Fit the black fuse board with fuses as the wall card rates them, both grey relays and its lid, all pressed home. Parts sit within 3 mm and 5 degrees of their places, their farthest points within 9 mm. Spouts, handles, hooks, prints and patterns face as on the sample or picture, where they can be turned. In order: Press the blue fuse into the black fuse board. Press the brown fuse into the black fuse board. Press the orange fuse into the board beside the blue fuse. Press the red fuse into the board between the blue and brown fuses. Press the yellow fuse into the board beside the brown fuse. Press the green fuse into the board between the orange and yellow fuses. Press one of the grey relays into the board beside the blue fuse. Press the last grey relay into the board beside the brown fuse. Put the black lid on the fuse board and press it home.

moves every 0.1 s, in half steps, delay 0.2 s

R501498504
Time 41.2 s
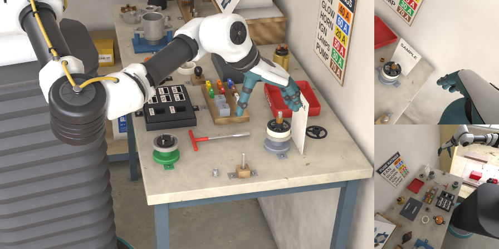C534 R544670515500600500595500532096t515488623i521606624m504606625r487607622l472604602e455634461

hold
Ri501500500r500489501l500498501
Ri502500500m501500500r500458494l502476507
Ri502500500m502500500r502437467l506446496
Rm502500500r503449447l507439468
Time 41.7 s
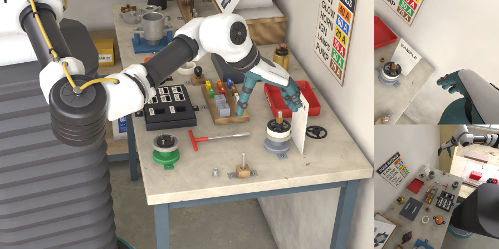C534 R544670515500600500595500532096t515488623i522605624m504606625r487600622l472602603e455635461

Rr502476456l505461455
Rr501496479l501489465
Rl500501484
Rt500501500i501499500m500499500r500501495l500501494
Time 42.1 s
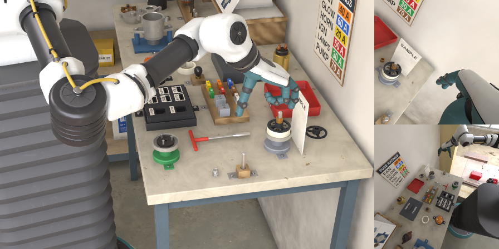C534 R544670515500600500595500532096t515488623i523606624m506606625r490539572l479538570e455635461

R499496502t500512501i500485501m500488500r500501496l501500497
R499494502i500485501
Rt500514501i500487500m500488500
R501494504t500512500i500489500m500488500
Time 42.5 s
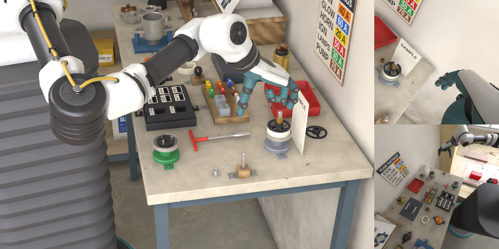C534 R544670515500600500595500532088t515494624i523596626m506599625r490540566l479539560e455634461

Rt500513500i500488500m500488500
Rt500513500i500488500m500488500
Rt500512500i500488500m500488500
Rt500510500i500488500m500488500
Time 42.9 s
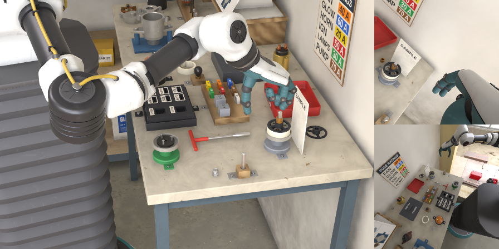C534 R544669515500600500595500532057t515510624i523581625m506584625r490540566l479539560e455633461

Rt500509500i500488500m500488500
R501496504t500509500i500495500m500488500
R500496506t500510500i500495500m500495500
Rt500504500i500497500m500495500
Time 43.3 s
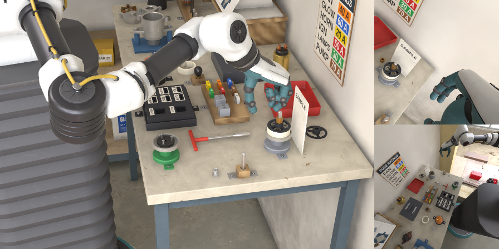C534 R544669515500600500595500532030t515523625i523566626m506570626r490540566l479539560e455633461

R501496504t500504500
Rt500505499i500497499m500496499l500500499
Rt501516496i499492498m500492497r500500497l500500498
Rt500505499i500497500m500497499r500500499l500500499
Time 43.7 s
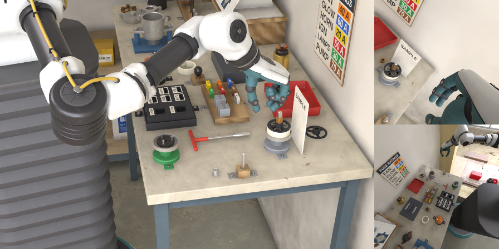C534 R544669515500600500595500532018t515530625i523563625m506563626r490540566l479539560e456635461

Rt500497501i500502501m500502501r500500501 B499506499
Rl500500501 B498514498
B496524496
B494533494
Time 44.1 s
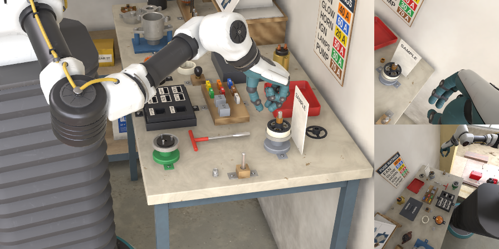C534 R544669515500600501595500532010t515535624i523560625m506561625r490540566l479539559e455635462

B493541493
B493547492
B492554491
B491558490
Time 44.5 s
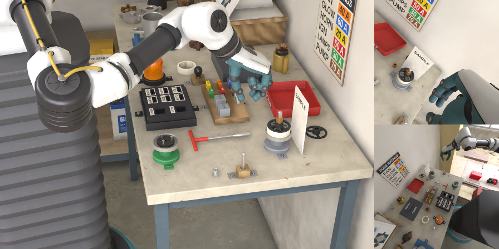C534 R534668528500600500595500530015t515532624i523562626m506562625r490540566l479539560e447636474

B490560490
B490561489
B491559490
B491558490
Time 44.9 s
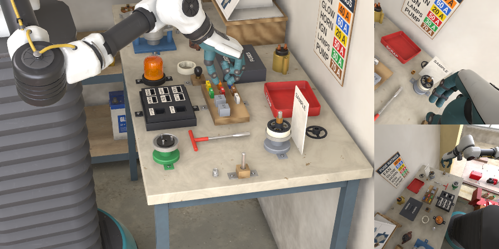C534 R521669547500600500596500527015t515532624i523562626m506562625r490540566l479539560e432635495

B491554491
B492549491
B493544493
B494537494
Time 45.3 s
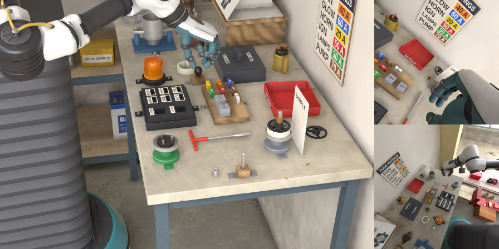C534 R509669566500600500597500524015t515532624i523562626m506562625r490540566l479539560e418635517

B496528495
B497518497
B498508499
hold
